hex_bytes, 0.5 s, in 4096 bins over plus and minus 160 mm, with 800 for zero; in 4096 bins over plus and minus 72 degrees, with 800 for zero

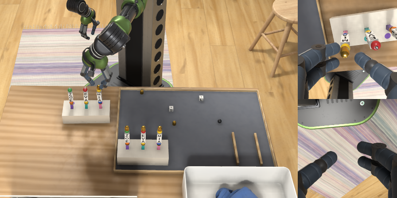R -288 1461 1844, -1 100 0, -62 0 -78, 27, tips 0 -23 145, 12 22 147, -12 22 147. L -163 1103 1111, 0 100 0, -98 0 19, 20, tips 0 19 145, 12 -18 147, -12 -18 146. Base. Camera 2102, 2 73 68, 100 -2 0

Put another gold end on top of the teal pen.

800800800800800800C8B8008008008008008008008008007CB7D6751800800800D6D800800800800800800800800800800800800
